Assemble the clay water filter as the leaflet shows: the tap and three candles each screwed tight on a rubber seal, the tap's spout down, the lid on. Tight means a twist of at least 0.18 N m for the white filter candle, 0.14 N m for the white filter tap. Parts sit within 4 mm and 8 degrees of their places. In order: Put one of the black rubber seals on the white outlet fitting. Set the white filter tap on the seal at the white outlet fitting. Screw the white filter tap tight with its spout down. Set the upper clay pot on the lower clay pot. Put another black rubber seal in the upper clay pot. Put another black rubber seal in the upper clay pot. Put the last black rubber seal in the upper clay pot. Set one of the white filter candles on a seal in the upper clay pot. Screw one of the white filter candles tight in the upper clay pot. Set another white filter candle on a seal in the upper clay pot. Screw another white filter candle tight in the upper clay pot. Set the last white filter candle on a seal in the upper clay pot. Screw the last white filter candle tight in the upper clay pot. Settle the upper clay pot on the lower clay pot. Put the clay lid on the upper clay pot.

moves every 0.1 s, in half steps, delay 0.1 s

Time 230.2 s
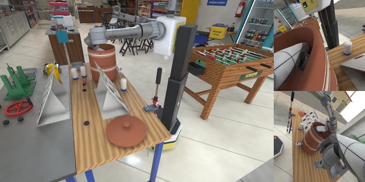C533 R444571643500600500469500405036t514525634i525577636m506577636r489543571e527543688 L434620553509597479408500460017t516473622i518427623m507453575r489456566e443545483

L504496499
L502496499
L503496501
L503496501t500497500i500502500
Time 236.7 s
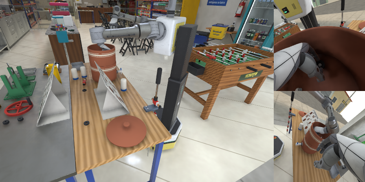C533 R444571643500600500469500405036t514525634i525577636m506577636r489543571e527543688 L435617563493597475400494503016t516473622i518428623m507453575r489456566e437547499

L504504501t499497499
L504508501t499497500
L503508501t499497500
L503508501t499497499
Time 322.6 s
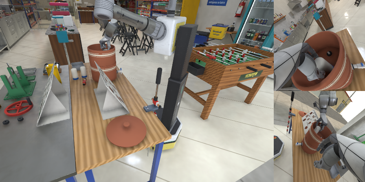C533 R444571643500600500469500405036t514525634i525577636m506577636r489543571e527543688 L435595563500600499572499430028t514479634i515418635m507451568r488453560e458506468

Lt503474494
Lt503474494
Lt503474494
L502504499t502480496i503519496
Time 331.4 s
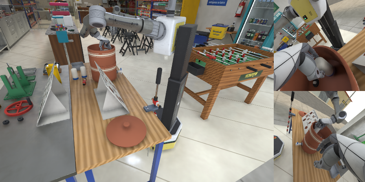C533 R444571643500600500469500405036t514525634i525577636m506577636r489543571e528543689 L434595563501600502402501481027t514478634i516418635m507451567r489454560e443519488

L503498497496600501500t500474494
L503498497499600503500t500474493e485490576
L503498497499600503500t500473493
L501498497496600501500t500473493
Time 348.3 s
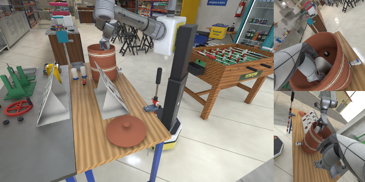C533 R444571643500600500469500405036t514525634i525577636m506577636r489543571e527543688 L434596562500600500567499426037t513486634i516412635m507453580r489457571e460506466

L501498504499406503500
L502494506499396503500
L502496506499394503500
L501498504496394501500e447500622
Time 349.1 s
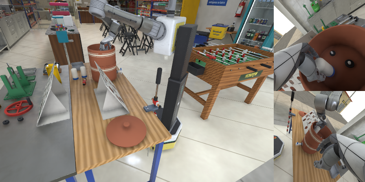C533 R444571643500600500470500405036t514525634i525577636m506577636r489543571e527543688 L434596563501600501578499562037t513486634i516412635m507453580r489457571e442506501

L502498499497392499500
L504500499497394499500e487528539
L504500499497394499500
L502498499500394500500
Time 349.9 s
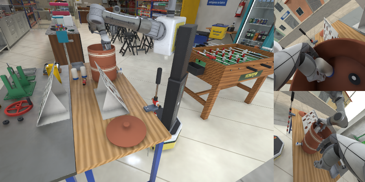C533 R444571643500600500469500405036t514525634i525577636m506577636r489543571e528543689 L434596562500600500435500576037t513486634i516412635m507453580r489457571e438517509

L504498499502392499500
L502498499502396499500
L504496499504416499500
L504496499504438499500
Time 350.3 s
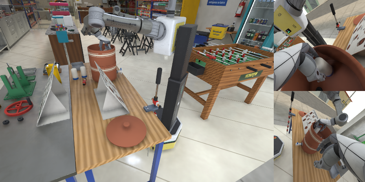C533 R444571643500600500469500405036t514525634i525577636m506577636r489543571e528543689 L434596562499600499400499509037t513486634i516412635m507453580r489457571e440521496

L503498501502464499500
hold
hold
hold
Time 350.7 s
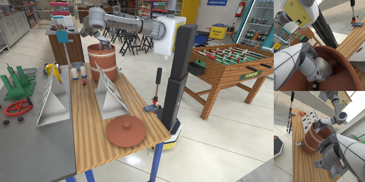C533 R444571643500600500469500405036t514525634i525577636m506577636r489543571e528543689 L434596562500600500401500487037t513486634i516412635m507453580r489457571e442521490

Lt500501500i500502500
Lt500497500i500505500
hold
Li500505500
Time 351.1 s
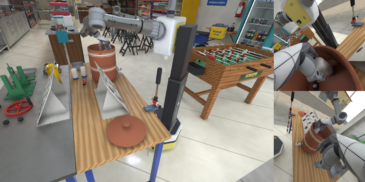C533 R444571643500600500470500405036t514525634i525577636m506577636r489543571e528543689 L434596562500600500401500488035t513486634i516415635m507453580r489457571e442521489

Lt500498500i500499500
Lt500498500i500499500
Lt500497500
Lt500497500
Lt500496500
hold
Lt500497500
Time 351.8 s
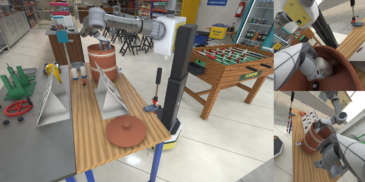C533 R444571643500600500470500405036t514525634i525577636m506577636r489543571e527543689 L434596562500600500401500488030t514480634i516414636m507453580r489457571e442521489

Lt500501500
Lt500492499i501510499m500500499r500500499
Lt501482496i502520497m500500496r500500497
Lt502475493i503526494
L504496501t502476494m500500496r500500497
Lt502475494i503527494m500500497r500500497
Lt502474493i503526494m500500497r500500497
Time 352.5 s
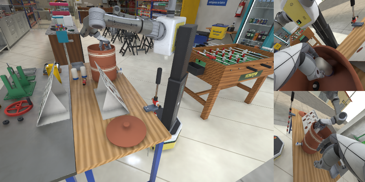C533 R444571643500600500469500405036t514525634i525577636m506577636r489543571e528543689 L434596562500600500401500488026t514478634i516417635m507453576r489457568e442521489

L504494501t502474493m500500497r500500497
Lt502474493m500500497r500499497
L504496501500502500500t502474493m500500497r500499497
L504496501500520500500t502474493m500500497r500499497
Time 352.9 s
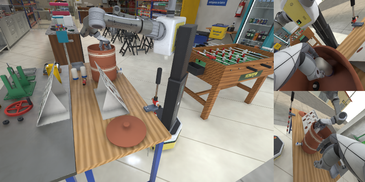C533 R444571643500600500469500405036t514525634i525577636m506577636r489543571e528543689 L434596562500600500401500487026t514478634i516417635m507453572r489456565e442521489

L504496501500542500500t502474493m500499497r500499497
L504496501500568500500t502474493
L504496501500590500500t502474493m500499498r500499499
L504496501498600501500t502474493m500499499r500499499e484492572
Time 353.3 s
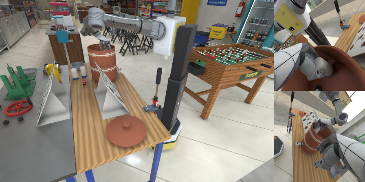C533 R444571643500600500469500405036t514525634i525577636m506577636r489543571e528543689 L434596562500600501402500517027t514478634i516418635m507452569r489455561e440522496

L504496501498602501500t502474493
L504496501498604501500t502474493
L504496501499604503500t502474493e500468551
L504496501499602503500t502473493e505454543
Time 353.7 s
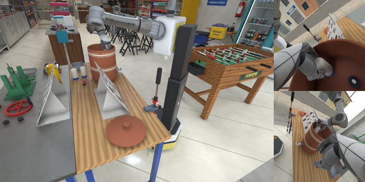C533 R444571643500600500470500405036t514525634i525577636m506577636r489543571e528543689 L434596563501600501441500580028t514479634i516418635m507451568r489454560e437519507

L504494501498602501500t502473493
L504494499498602501500t502473493
L506496498498602501500t502473493i502524494e508472497
L506496498499600503500t502473493
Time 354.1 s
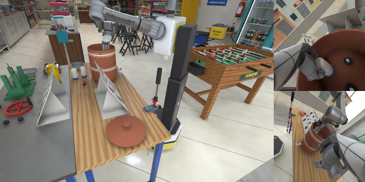C533 R444571643500600500469500405036t514525634i525577636m506577636r489543571e528543689 L434596563501600501513499599028t514479634i516419635m507451568r489454560e439511512

L506496498501598502500t503473493
L505496496500586500500t502473494
L505494496500570500500t502473493e513482461
L505494496500556500500t502473493
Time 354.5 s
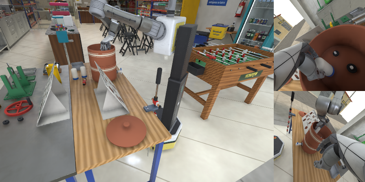C533 R445571643500600500469500405036t514525634i525577636m506577636r489543571e528543689 L434596563501600500575499566028t514479634i515419635m507451568r489454560e441506506

L505496496501548502500t502473493i504524495e509502461
L503494497501544502500t502473493
L502494495500542500500t502473493
L502496495500536500500t502473493
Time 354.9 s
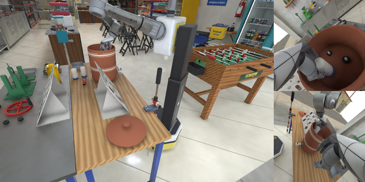C533 R444571643500600500469500405036t514525634i525577636m506577636r489543571e528543689 L435596563501600500594500534028t514479634i515418635m507451568r489454560e444505497

L503496497501528502500t502473493
Lt502473493
Lt502474493
L502496499500504500500t502474493
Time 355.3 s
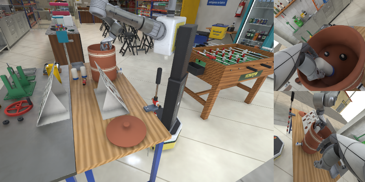C533 R445571643500600500469500405036t514525634i525577636m506577636r489543571e528543688 L435596563500600499599500516028t514478634i515418635m507451568r489454560e445505492

Lt502474493
Lt501480496i504519496
Lt500493499i501507499
Lt500501500i500499500
hold
Li500499500
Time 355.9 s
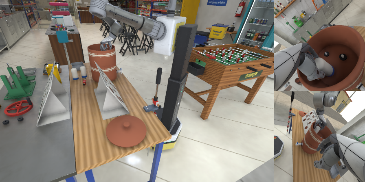C533 R444571643500600500470500405036t514525634i525577636m506577636r489543571e527543688 L435596563500600499599500516029t514480634i515417635m507451568r489454560e445505492

Lt500500499i500499500
Lt500502500i500497500
Lt499506500i501495500m500501504r500501503
Lt499507500i501496500m500501506r500502506
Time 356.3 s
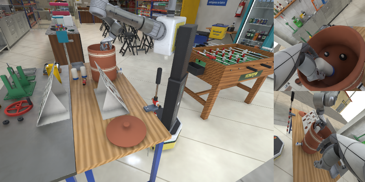C533 R444571643500600500469500405036t514525634i525577636m506577636r489543571e527543688 L435596563500600499599500515032t513482634i514415635m507451568r489454560e446505492

Lt499504500i501499500m500500506r500502508
Lt500501500m500500507r500502507
Lt500499500m500500506r500501505
Lm500501505r500500503
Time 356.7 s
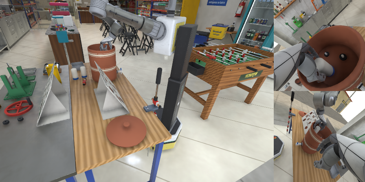C533 R444571643500600500469500405036t514525634i525577636m506577636r489543571e527543688 L434596563500600499599500515039t512487634i516412635m507452575r489456568e446505491

Lt500499500
L503496501r500500501
L503492501i501500500m500500501
L503488501
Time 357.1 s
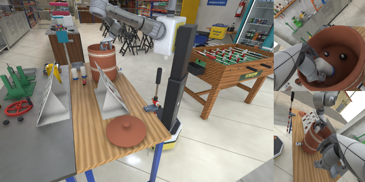C533 R444571643500600500469500405036t514525634i525577636m506577636r489543571e527543688 L434596563500600499599500515037t513486634i516412635m507453580r489456571e446505491

L504474501
L504460499
L503442501
L503430501
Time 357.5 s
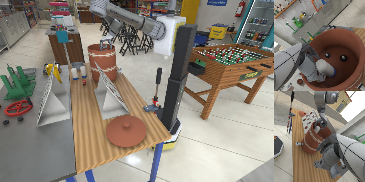C533 R444571643500600500470500405036t514525634i525577636m506577636r489543571e527543688 L434591563500600499599500515037t513486634i517412635m507453580r489457571e447503489

L504422501
L504422501
L503438501
L501458502e509484495
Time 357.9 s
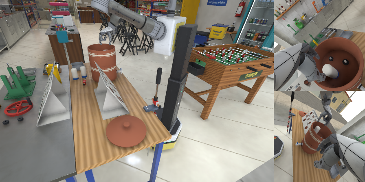C533 R444571643500600500469500405036t514525634i525577636m506577636r489543571e527543688 L435575563500600500599500515037t513486634i517412635m507453580r489457571e452498484

L503478501e504488501
L503490501
hold
hold
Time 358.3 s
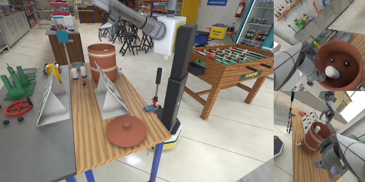C533 R444571643500600500469500405036t514525634i525577636m506577636r489543571e527543688 L434569563500600499599500515037t513486634i517412635m507453580r489457571e454495483

hold
B503499500
B512495500
L503498503 B523491500
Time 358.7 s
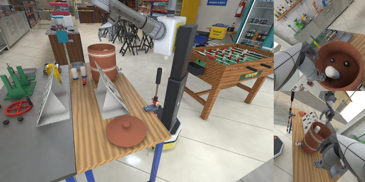C533 R444570643500600500469500405036t514525634i525577636m506577636r489543571e527543689 L434569563500600500599500515037t513486634i517412635m507453580r489457571e453495484

B531487500
B535486500
B533487500
B525490500
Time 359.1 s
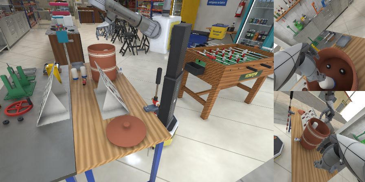C533 R435571657500600500470500405036t514525634i525577636m506577636r489543571e519543699 L425570577500600499599500515037t513486634i517412635m507453580r489457571e445495495

B512495500
hold
hold
hold
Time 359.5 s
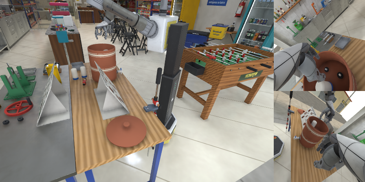C533 R433570660500600500470500405036t514525634i525577636m506577636r489543571e516543706 L423569580500600499599500515037t513486634i517412635m507453580r489457571e442495500

hold
hold
hold
hold
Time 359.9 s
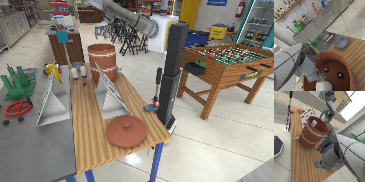C533 R432571661500600500469500405036t514525634i525577636m506577636r489543571e516543705 L422570580500600499599500515037t513486634i517412635m507453580r489457571e442495500

hold
hold
L503498501500494500500t500502500i500498500
L501500502500486500500t499505500i499495500
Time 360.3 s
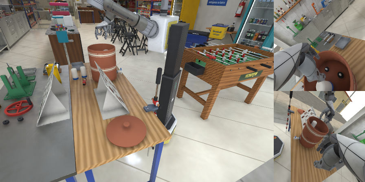C533 R433570660500600500469500405036t514525634i525577636m506577636r489543571e516543706 L423569579500600499599500515037t513486634i517412635m507453580r489457571e442495500

L499500503500472500500
L498498501500458500500i500497500
L500498500498446501500t500501500
L499498498498436501500
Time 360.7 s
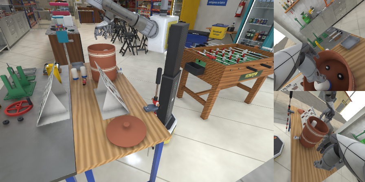C533 R433571660500600500469500405036t514525634i525577636m506577636r489543571e516543705 L422569580500600500592500539044t512491634i516407635m507453580r489457571e440495506

L497500499500434500500e482498562
L496500499500434500500e488490560
L496500499498434501500e493484558
L493500498497434499500e498480554
